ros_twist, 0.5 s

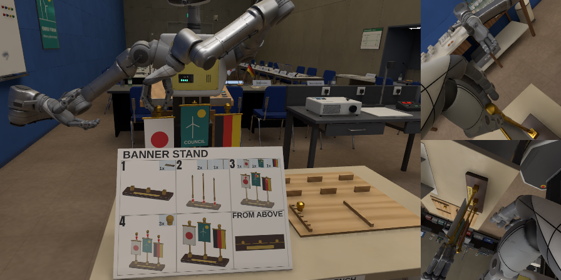R 407 -428 293, 23 91 33, -10 36 -93, 104, tips 9 -10 133, 25 112 135, 7 113 135, -11 113 131. L 489 -172 312, 0 1 -100, 22 97 1, 22, tips 15 -30 134, 25 -69 135, 7 -68 136, -11 -66 132. Base. Camera 1476 -156 509, -94 16 -31, 16 99 2

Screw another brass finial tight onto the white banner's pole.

right_twist: {linear: {x: 0.000, y: 0.000, z: 0.000}, angular: {x: 0.00, y: 0.00, z: 0.00}}
right_gripper: {position: 0.104}
right_thumb: {thumb_x: 0.000, thumb_y: 0.000, thumb_z: 0.000}
right_index: {index_x: 0.000, index_y: 0.000, index_z: 0.000}
right_middle: {middle_x: 0.000, middle_y: 0.000, middle_z: 0.000}
right_ring: {ring_x: 0.000, ring_y: 0.000, ring_z: 0.000}
left_twist: {linear: {x: -0.008, y: 0.002, z: 0.000}, angular: {x: -0.01, y: 0.00, z: -0.08}}
left_gripper: {position: 0.021}
left_thumb: {thumb_x: -0.001, thumb_y: 0.005, thumb_z: 0.001}
left_index: {index_x: 0.000, index_y: 0.012, index_z: 0.000}
left_middle: {middle_x: 0.000, middle_y: -0.004, middle_z: -0.001}
left_ring: {ring_x: 0.000, ring_y: 0.017, ring_z: -0.002}
cmd_vel: {linear: {x: 0.000, y: 0.000}, angular: {z: 0.000}}
